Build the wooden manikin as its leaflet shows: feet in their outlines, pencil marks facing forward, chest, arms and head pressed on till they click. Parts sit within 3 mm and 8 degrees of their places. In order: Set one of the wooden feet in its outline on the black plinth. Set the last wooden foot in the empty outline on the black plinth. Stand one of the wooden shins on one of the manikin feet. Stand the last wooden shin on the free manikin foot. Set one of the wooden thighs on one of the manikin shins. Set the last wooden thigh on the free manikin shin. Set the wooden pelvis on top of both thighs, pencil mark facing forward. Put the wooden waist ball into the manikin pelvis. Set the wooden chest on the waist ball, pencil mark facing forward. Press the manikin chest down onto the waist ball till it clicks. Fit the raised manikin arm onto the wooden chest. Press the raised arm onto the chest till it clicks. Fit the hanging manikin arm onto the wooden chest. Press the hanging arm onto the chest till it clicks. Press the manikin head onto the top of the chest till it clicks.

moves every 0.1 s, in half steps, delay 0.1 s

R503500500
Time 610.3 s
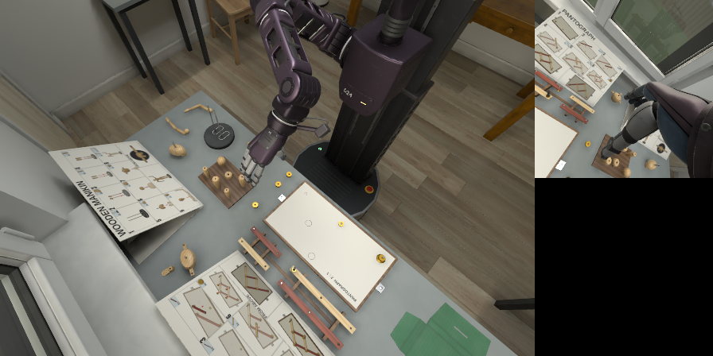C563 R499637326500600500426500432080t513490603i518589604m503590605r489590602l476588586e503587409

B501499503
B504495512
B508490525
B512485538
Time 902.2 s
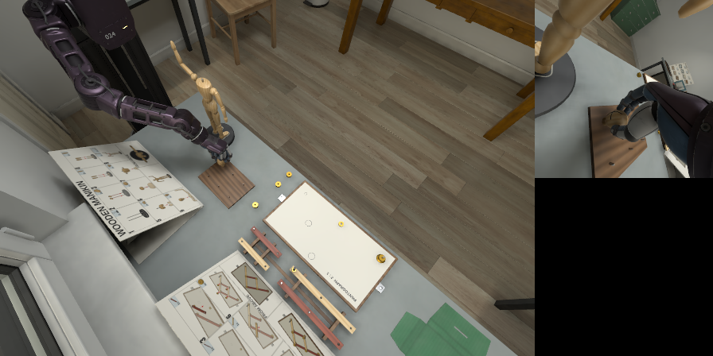C563 R454708377500596474600499498023t513520604i520556605m506557605r492534552l483533547e368643398

hold
R500488503t502516496m499492497r500500498l500500498
R500470503
R500442503
R499418508r500501498l500501498
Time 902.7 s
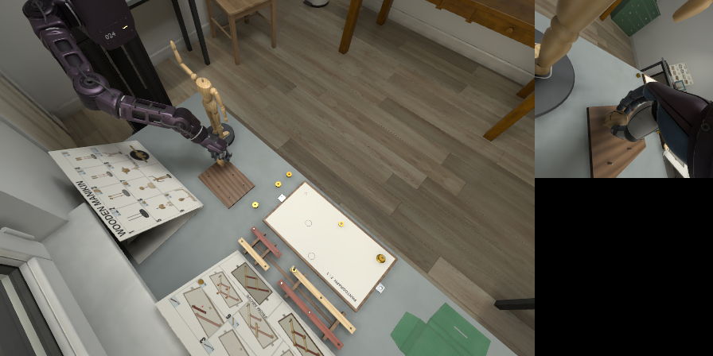C563 R454704377500596474600499498023t513520604i520556605m505556605r492534550l482533545e367641397

R499400511e488440479
R497390515e485432481
R497384515e486430486
R498382517r499501499l500501500
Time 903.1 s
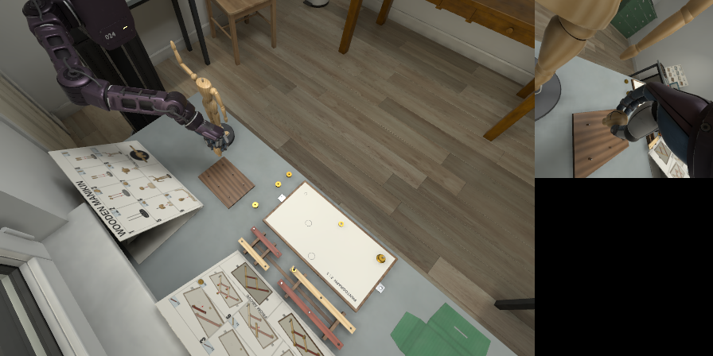C563 R453688379500596473600499498023t513521604i520556605m505556605r492535548l482534543e365631393

R497380515
R497382515
R498380517
R497382518
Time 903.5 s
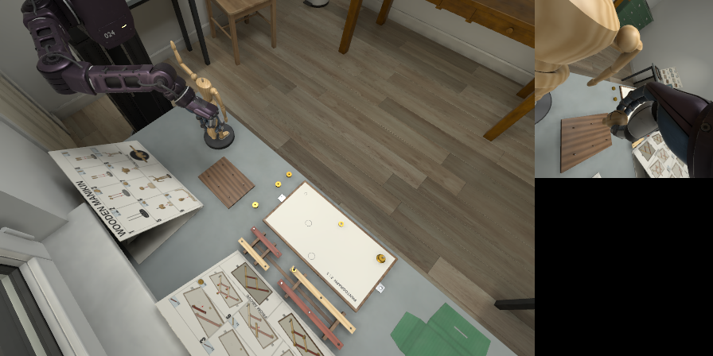C563 R453664381501596473600499498023t513521604i520556605m505556605r491535547l482535543e363619392

R497382518e500438513
R498384517500502500500e505434519
R498394523500512500500
R495410535501526502500
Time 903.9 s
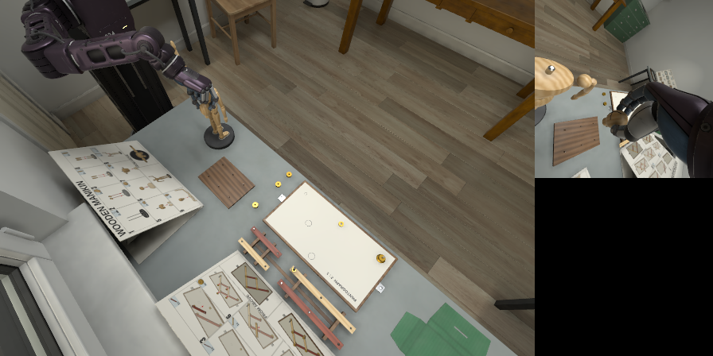C563 R452642384500596474600499497023t513521604i520556605m505556605r491535547l482535543e363607394

R492438550500536503500
R491464564498540501500e511444532
R490484573500540500500e508438538
R488494577500540500500e509434546
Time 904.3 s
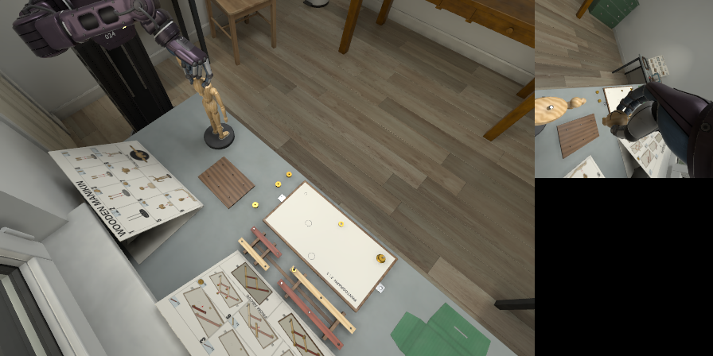C563 R451628393494596474597500476023t513521604i520556605m505556605r491535547l482535543e365596400

R487498575501534502500e513438551
R487500573501524502500e509440552
R490508557500514500500e506458539
R492522538e505480522
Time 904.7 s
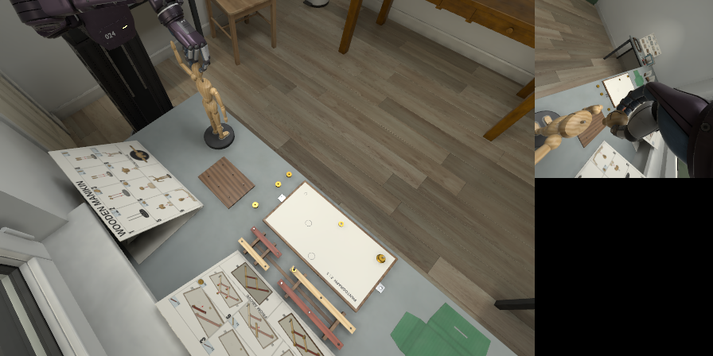C563 R448628409488597477589500454023t513521604i520556605m505556605r491535547l482535543e367582411

R497526518e504500505
hold
R500504503t501515496i498491498r500501500
hold
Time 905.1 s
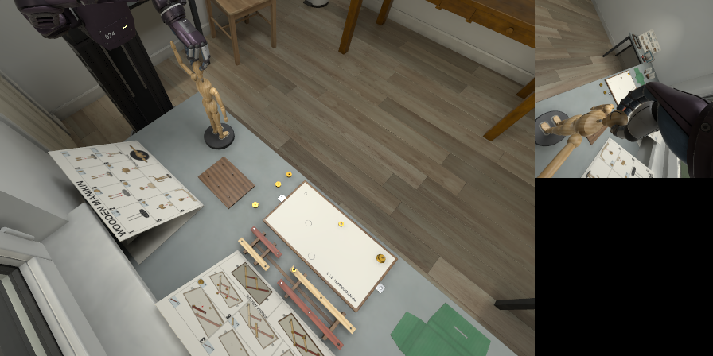C563 R447632412488597477588500452023t513521604i520556605m505556605r491535547l482535543e368582412

hold
R500502503
R500506503501502494500
R501510504499502493500
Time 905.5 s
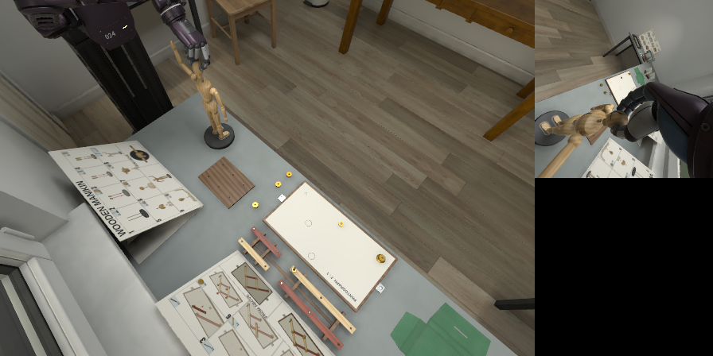C563 R447632412488597477588500452023t513520604i520556606m505556605r491536547l482535543e368582411

R498508504
R500508503
R500506503
R500508503
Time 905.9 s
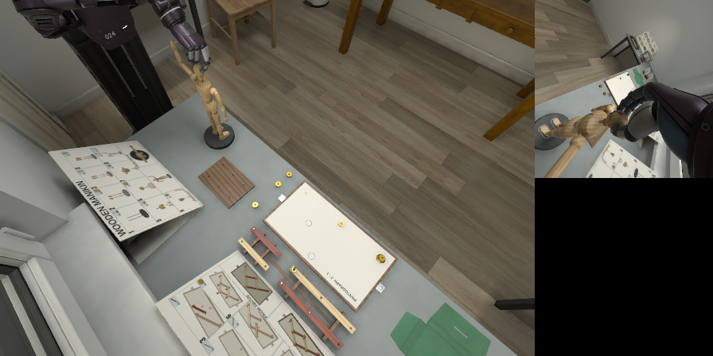C563 R447633412491597477587497452023t513520604i520556606m505556605r491536547l482535543e367582411

R500508503
R500498503t500515496i499492497m501493498
hold
hold
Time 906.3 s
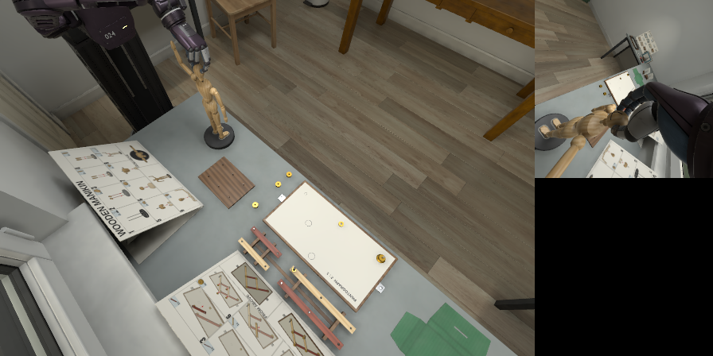C563 R447634412491597477587497452023t512520604i520555605m505556605r491536547l482535543e367582410

hold
hold
hold
R500498503500506500500t503519494i498490497m499491496
